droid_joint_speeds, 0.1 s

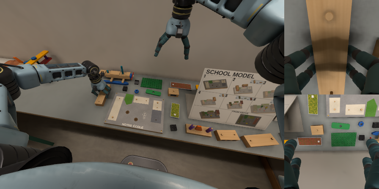R joints 116 3 -105 47 -62 98 132, 562 -41 331, 0 0 -100, 0 100 0, 112, tips 19 -66 131, 19 66 131, -19 66 131, -19 -66 131. L joints 93 58 -118 88 -87 64 -60, 492 350 21, 0 0 -100, 2 -100 0, 43, tips 19 28 130, 19 -32 131, -19 -31 131, -19 29 131. Torso joints 654. Base. Camera 127 15 585, 58 10 -81, 17 -98 0

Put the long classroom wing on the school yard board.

[0.00, 0.00, 0.00, 0.00, 0.00, 0.00, 0.00, 0.00, 0.000, 0.000, 0.000, 0.000, 0.000, 0.000, 0.000, 0.000, 0.000, 0.000, 0.000, 0.000, 0.00, 0.00, 0.00, 0.00, 0.00, 0.00, 0.00, 0.75, 0.000, 0.000, 0.000, 0.000, 0.000, 0.000, 0.000, 0.000, 0.000, 0.000, 0.000, 0.000, 0.000, 0.000, 0.000, 0.00]
